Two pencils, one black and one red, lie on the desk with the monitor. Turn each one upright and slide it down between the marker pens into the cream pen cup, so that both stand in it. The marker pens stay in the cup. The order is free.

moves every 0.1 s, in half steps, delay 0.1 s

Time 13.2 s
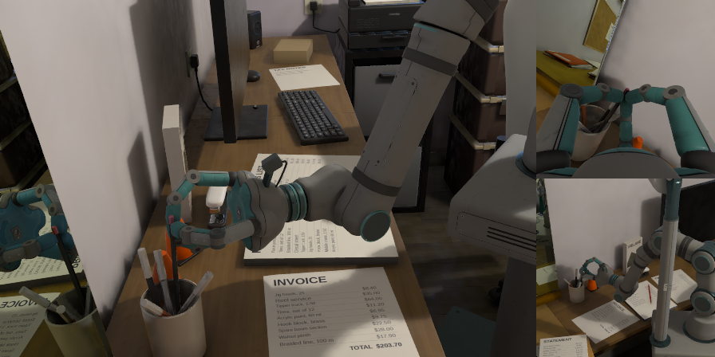C529 R458604403410490458457510590003t500485660i508506661m492506661e578518436

R500528496
R500522498
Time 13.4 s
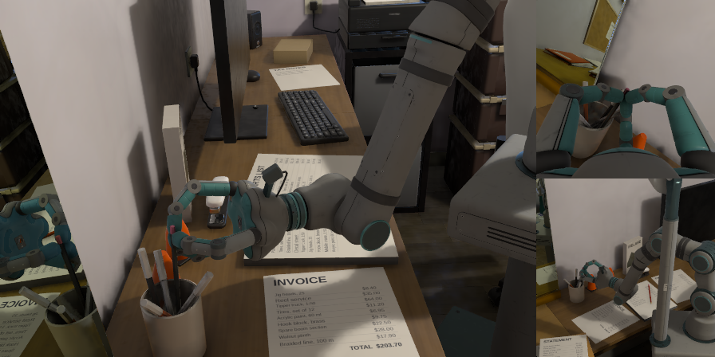C529 R458607403410490458457510590003t500485660i508506661m492506661e576521435

hold
hold
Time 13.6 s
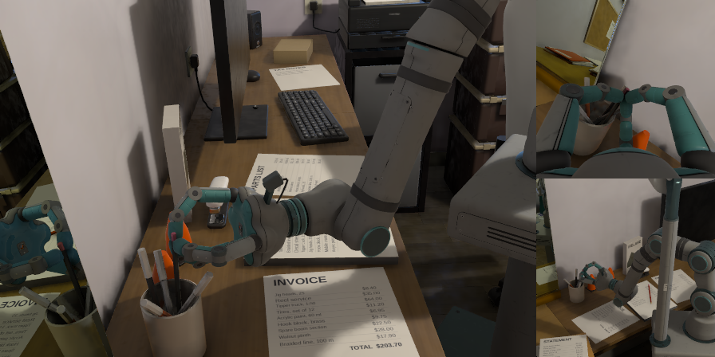C529 R458609402410490458457510590003t500485660i508506661m492506661e575523435

R500500500t500503498i496497496m504497496
hold
Rt500502499i497497497m503497497
R500502500t500501500i499499499m501499499
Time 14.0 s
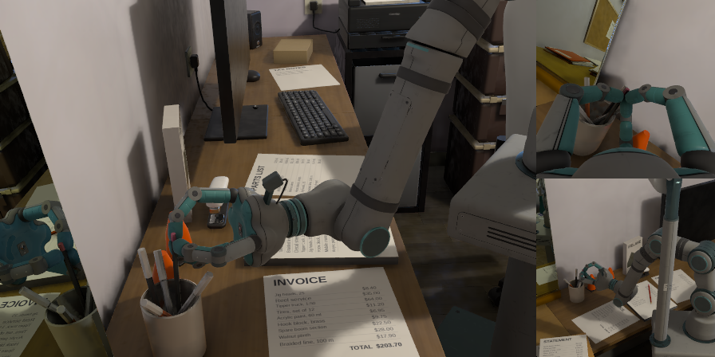C529 R458609402410490458457510590003t500485660i508506661m492506661e574523434

R500502502t500499500i501500500m499501500
R499504506t500497500i503502500m497502500
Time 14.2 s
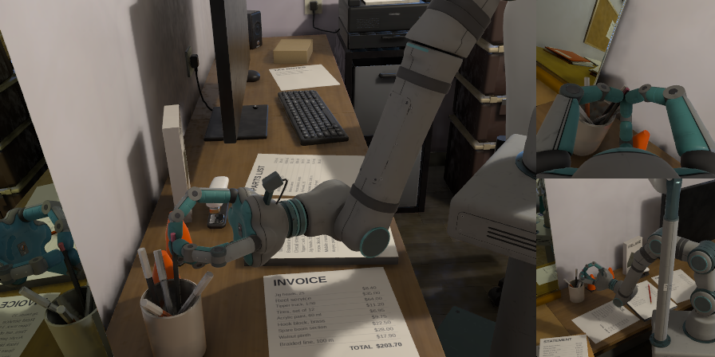C529 R458610402410490458457510590004t500485660i509506661m492506661e574523434

R501502510t500494500i504503500m495503500
R501498508t500484500i516509500m484509500
